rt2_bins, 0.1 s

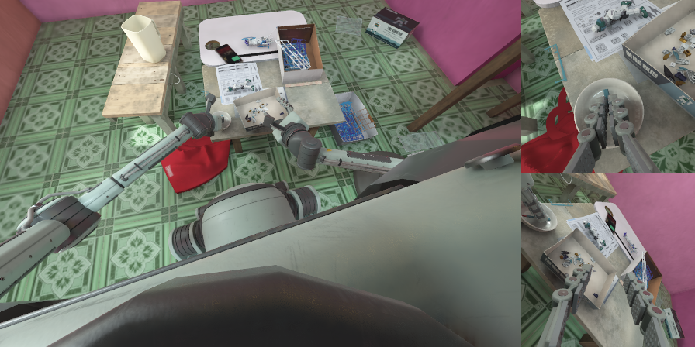R 492 -187 169, 92 -2 -39, 24 -77 59, 50. L 625 -3 32, 61 -29 -73, -41 -91 2, 5. Camera 121 -17 627, 34 -11 -93, -31 -95 0

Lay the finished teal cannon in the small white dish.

0 128 128 128 128 128 128 145 128 128 128 128 128 128 225
